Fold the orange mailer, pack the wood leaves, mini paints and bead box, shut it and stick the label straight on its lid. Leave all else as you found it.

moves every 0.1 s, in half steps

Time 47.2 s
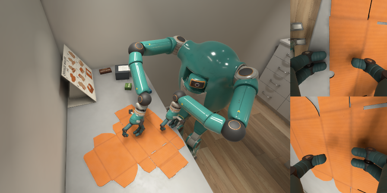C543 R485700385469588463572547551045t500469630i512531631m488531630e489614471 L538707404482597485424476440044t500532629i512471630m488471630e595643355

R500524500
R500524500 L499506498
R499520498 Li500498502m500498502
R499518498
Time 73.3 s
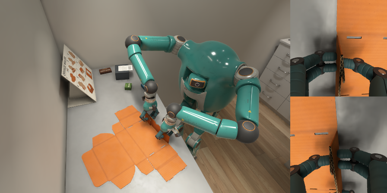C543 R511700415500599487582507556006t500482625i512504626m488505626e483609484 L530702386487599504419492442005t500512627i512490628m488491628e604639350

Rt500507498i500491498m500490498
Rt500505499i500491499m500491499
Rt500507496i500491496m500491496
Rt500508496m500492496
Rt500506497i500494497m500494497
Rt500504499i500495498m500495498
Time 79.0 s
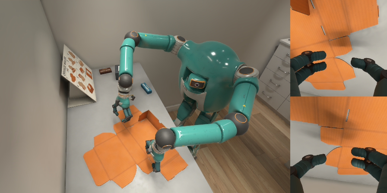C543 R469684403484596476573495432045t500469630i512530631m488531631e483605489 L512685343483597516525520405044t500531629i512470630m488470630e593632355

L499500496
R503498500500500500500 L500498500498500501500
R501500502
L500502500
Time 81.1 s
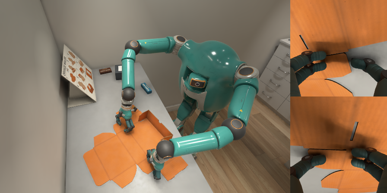C543 R471707403483595475571494430045t500468628i512531628m488531631e483617483 L514707344482597514526519405044t500531628i512470630m488470630e595642356

R500534503i500500503
R500534503t500500503i500500504 Lt500502503
Ri500500505
Rt500500504 Lt500502504
Rt500501505i500501506 L497510502
L493504510
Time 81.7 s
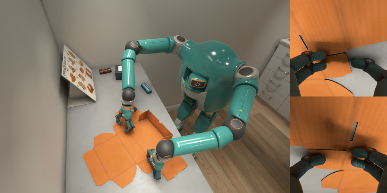C543 R471707403483595475571494430045t500468628i512530628m488531631e483617483 L514707344482597514526518405044t500531628i512470630m488470630e595642356

Rt500501505i500501507 L488500517t500502504
Ri500502507 L486500515
L488502511
L489504508
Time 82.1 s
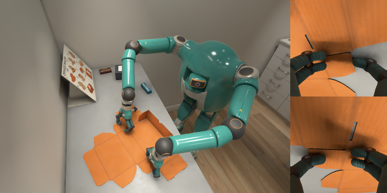C543 R471707403483595475571494430045t500468629i512529629m488531631e482617483 L513706346483598514527518405048t500535631i512470630m488470630e594642356

Rt500502504 L489506508
Ri500504507 L487506510t500496500
L487506510
L486504511t500494499
L486502511t500493499
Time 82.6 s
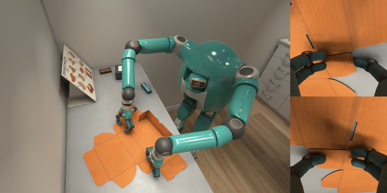C543 R471706403484595475571494430045t500468630i512530630m488531631e482617483 L513706346483598514528518406050t500537631i512470630m488470630e594642356

Ri500505506 L486500511t500492498
L484496512t500490498
L484492512
L485488514t500488497
L484486515t500487496
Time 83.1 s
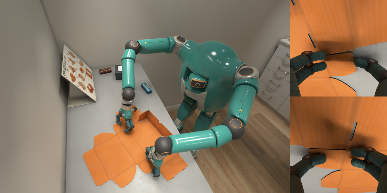C543 R471706403484595475571494430045t500468630i512530630m488531631e482617484 L513705347483598514528518406050t500537632i512470630m488470630e594641356

Ri500506507 L484484515t500486495
L482480519
L481476522t500485494
Ri500507506 L481476524
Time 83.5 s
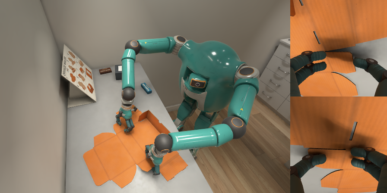C543 R471706403484595475571494430044t500468630i512529630m488531631e482617484 L512700347483598513528518406048t500535630i512470630m488470630e594639356

L479480526t500485495
Ri500508506 L479486529
L482490529t500489499
L489500521
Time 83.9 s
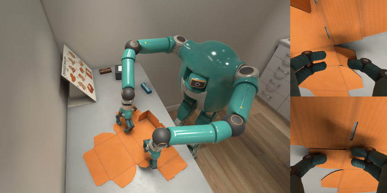C543 R471706403484595475572494430044t500469630i512531630m488531631e482617484 L509695352482597515526519405035t500522625i512470630m488470630e592637356

Rt500500503 Lt500505503
Lt500510504
Rt500499503 Lt500510503
L498502494
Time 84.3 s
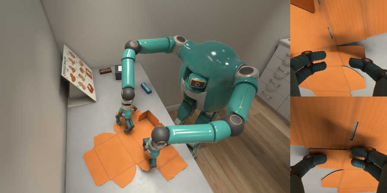C543 R471706403484595475572494430044t500470630i512531630m488531631e482617484 L509695352482597515526519405042t500529629i512470630m488470630e592637357

Rt500498502 L511500474504500502500
L524502452508500504500
L525522451510500507500
Ri500508507 L517546467512500509500
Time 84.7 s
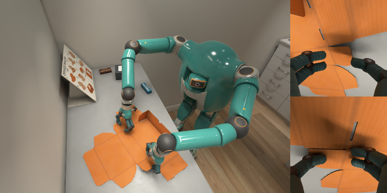C543 R471706403484595475572494431044t500469629i512530630m488531631e482617484 L513696345479596519525524406044t500531629i512470630m488470630e596638354

L505558486512500509500
Ri500509507 L491552502509500506500
L475530524
L463504538504498502500
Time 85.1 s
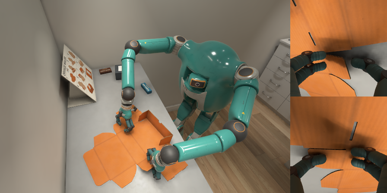C543 R471706403484595474572493431044t500469629i512530630m488531631e482617484 L512705346475593526524532408044t500531629i512470630m488470630e596645355

Rt500498503i500510507 L465476534511496504500
L473458523518496507500
L476456521520496510500
L472466526520496510500
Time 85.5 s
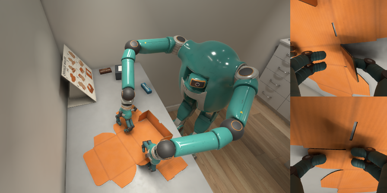C543 R471706403484595474572493430044t500469629i512530630m488531631e482617484 L506697353469589534525543413045t500532629i512470630m488470630e594644356

Ri500511507 L469478531522494509500e491500504
L468490534522494509500
L470504533520496507500
Ri500512507 L473514531520498507500
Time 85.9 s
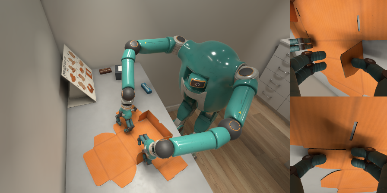C543 R471706403484595474572493430044t500469629i512530630m488531631e482617484 L500693361462580546524557421045t500532629i512470630m488470630e592646358

L476522528520496507500
L479524526520496507500
L486522518519496508500
L490520510516496508500
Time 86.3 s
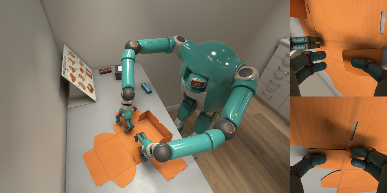C543 R471706403484595474572493431044t500469629i512530630m488531631e482617484 L496696366457571555523568430045t500532629i512470630m488470630e591652361

Ri500513507 L492522503510498503500
Rt500497503 L496526501
L496530501t500500501
L497536502
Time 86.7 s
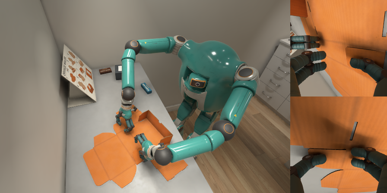C543 R471706403484595474572493431044t500469629i512530630m488531631e482617484 L496698367454568557522571434041t500528628i512470630m488470630e590653362

L495534504t500504502
Ri500514507 Lt500506503
Lt500508504
Lt500509504
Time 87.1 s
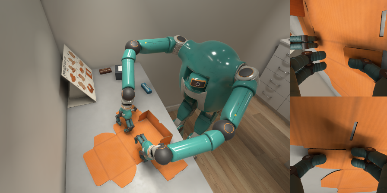C543 R471706403484595474572493431044t500469629i512530630m488531631e482617484 L496699366454569556523570432039t500526627i512470630m488470630e590653362

R498534501 Lt500510504
R498508501i500515507
R495482504502504499500 Lt500511504
R480470513490518490500t500497502
